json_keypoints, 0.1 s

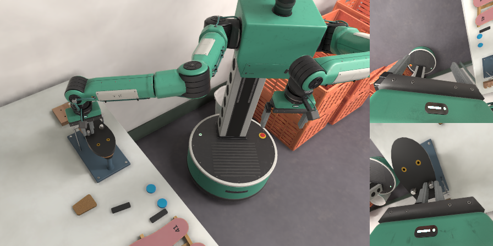R 450 -740 178, 1 -1 -100, 38 -92 1, 16. L 570 -97 386, 0 0 -100, 0 -100 0, 110. Base. Camera 1189 -475 1125, -64 8 -77, 3 100 7
{"right": {"points": [449.6, -738.7, 298.1, 443.5, -722.9, 177.9, 457.4, -756.5, 178.3]}, "left": {"points": [570.4, -97.5, 506.3, 570.1, -162.2, 386.1, 570.0, -32.2, 386.4]}, "base": [0.0, 0.0, 0.000]}

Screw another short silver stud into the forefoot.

{"right": {"points": [450.1, -738.8, 296.7, 451.9, -723.9, 176.8, 449.1, -753.1, 176.7]}, "left": {"points": [570.4, -97.4, 506.3, 570.1, -162.0, 386.1, 570.0, -32.0, 386.5]}, "base": [0.0, 0.1, 0.000]}
